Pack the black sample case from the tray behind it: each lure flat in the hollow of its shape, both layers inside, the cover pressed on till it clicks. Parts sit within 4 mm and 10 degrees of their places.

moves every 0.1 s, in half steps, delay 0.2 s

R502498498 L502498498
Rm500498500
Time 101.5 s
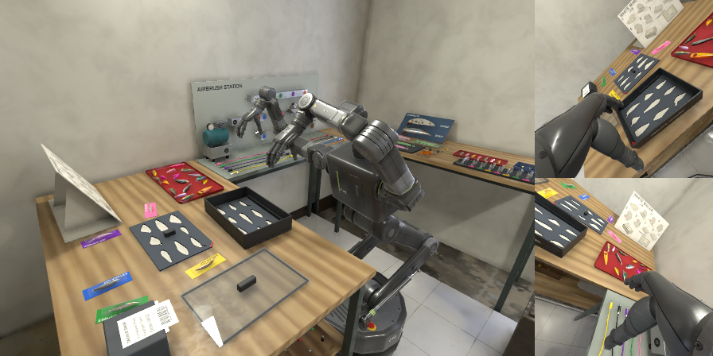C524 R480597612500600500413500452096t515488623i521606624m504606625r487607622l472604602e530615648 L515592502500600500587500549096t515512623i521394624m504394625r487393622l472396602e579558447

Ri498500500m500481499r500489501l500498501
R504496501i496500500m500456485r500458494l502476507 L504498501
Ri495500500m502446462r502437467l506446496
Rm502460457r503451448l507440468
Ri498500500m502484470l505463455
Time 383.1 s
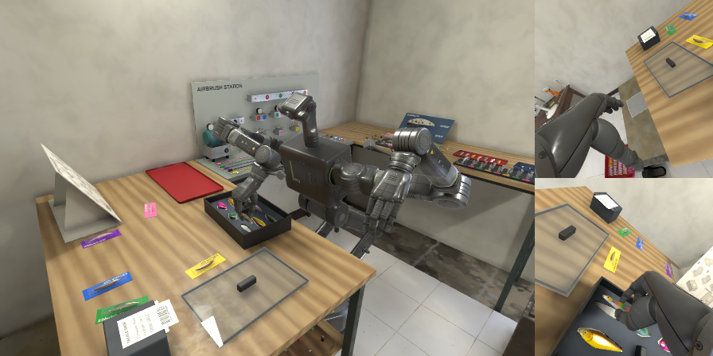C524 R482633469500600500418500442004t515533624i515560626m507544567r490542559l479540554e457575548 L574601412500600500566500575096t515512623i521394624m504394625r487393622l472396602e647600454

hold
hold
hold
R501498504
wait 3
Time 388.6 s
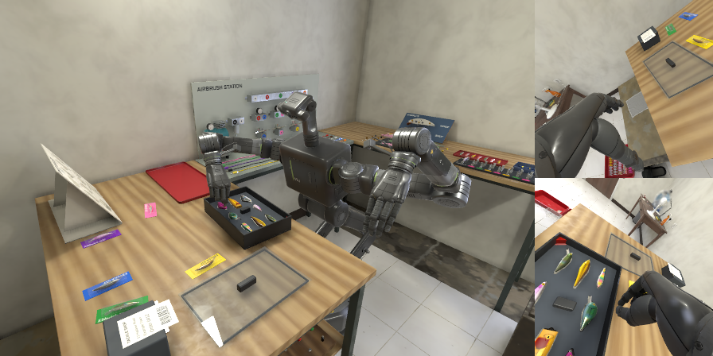C524 R463628482500600500550500413000t515540625i516553626m506544574r490540566l479539559e435602576 L574600412500600500566500575096t515512623i521394624m504394625r487393622l472396602e647599455

R501530504t500506498i501494498l501500497
Rm500500497r500500497
Rt500505499i500496499m500500497r500501498l500501498
Rt500503499i500499500m500500499r500501500l500501500
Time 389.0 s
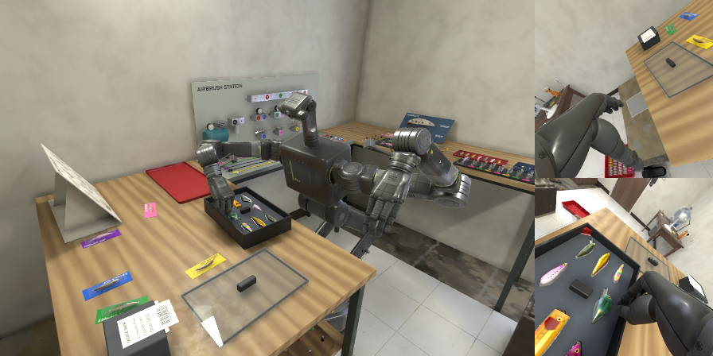C524 R463638484500600500559500420000t515540625i517550625m506544571r490540563l479539557e434607576 L574600412500600500566500575096t515512623i521394624m504394625r487393622l472396602e647599455

Rt500504499m500499501r500500501l500500501
R500500502t501507498i501496499r500500501
R498502500m500500499r500500499l500500499
R498506500
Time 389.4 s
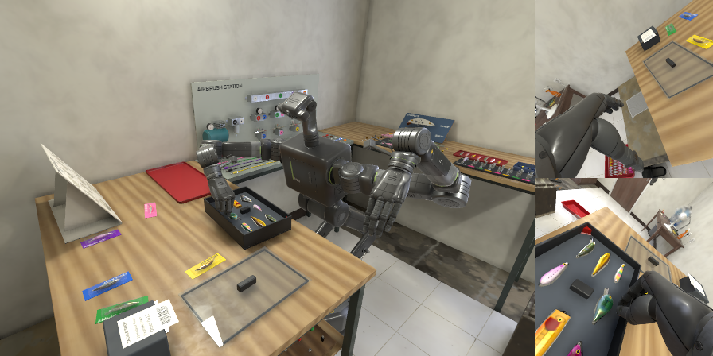C524 R463638483500600500559500419000t515541625i517551626m506543571r490540563l479539557e434607576 L574600412500600500566500575096t515512623i521394624m504394625r487393622l472396602e647599455

R500508500t501505498r500501498
R500508502m500500499
R501506504
R499506504t500505498
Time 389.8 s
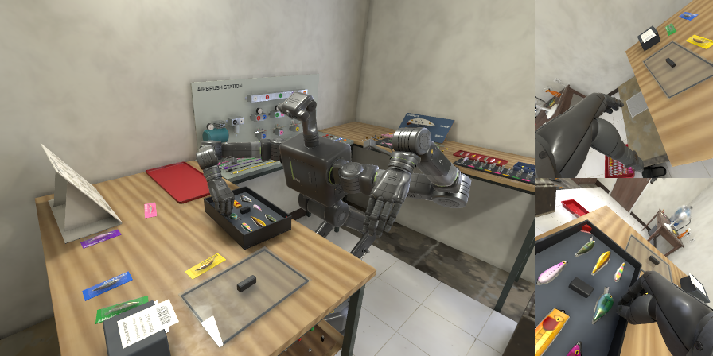C524 R463640483500600500559500419000t515541624i517551626m506544569r490541561l478540556e434608576 L574600412500600500566500575096t515512623i521394624m504394625r487393622l472396602e647599455

R500506502
R500504502i501497498
Rl500500499
hold
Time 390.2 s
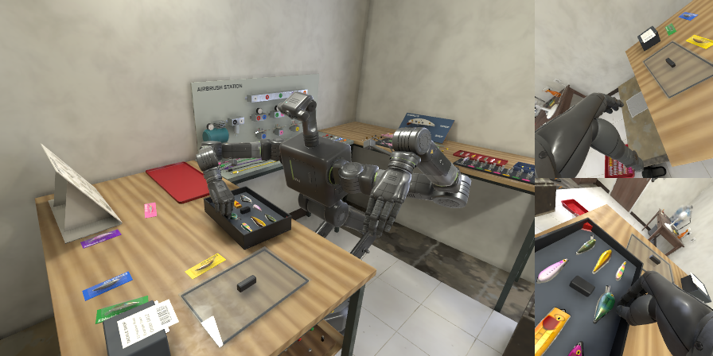C524 R463642483500600500559500419000t515540624i517551626m506544569r490541561l478540556e434608576 L574600412500600500566500575096t515512623i521394624m504394625r487393622l472396602e647599455

Rt500503499i500501500m500500501r500500501l501500500
Rm500500502r500499502l501500502
Rt500503499m500500503
R501498504r500499502l500500502
R505498505
R505498507
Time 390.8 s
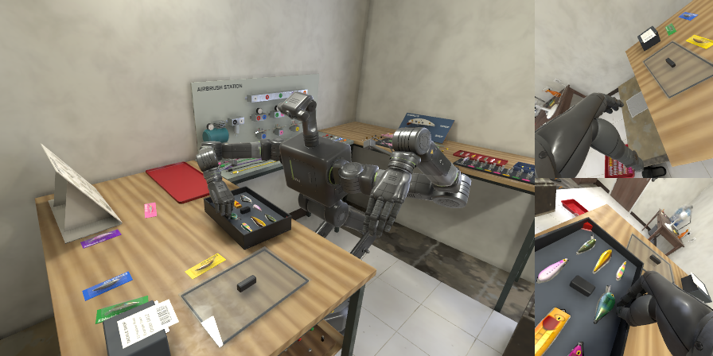C524 R463642483500600500559500419000t514539624i518550625m506544571r491540563l479540557e434609576 L574600412500600500566500575096t515512623i521394624m504394625r487393622l472396602e647599455

R505498507
R505498507
R507498505
hold
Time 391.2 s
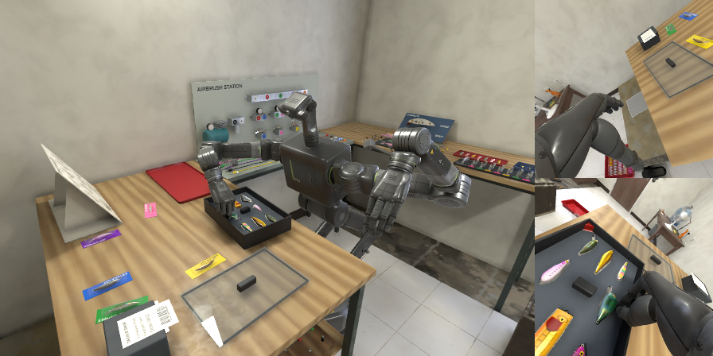C524 R464642484500600500559500419000t514539624i518550625m506544572r491540564l479540557e434609577 L574600412500600500566500575096t515512623i521394624m504394625r487393622l472396602e647599455

hold
hold
R498482502
R500464502
R510444512e502466500
